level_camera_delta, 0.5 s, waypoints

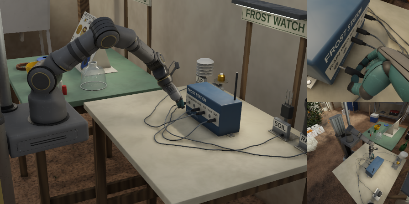R 123 676 1600, 33 85 42, 35 30 -89, 3, tips 15 27 90, 15 48 92, 5 37 55. Camera 728, 0 38 92, 100 -1 0

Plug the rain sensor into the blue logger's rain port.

R509499505500500500497t501503499i501496498m500500500
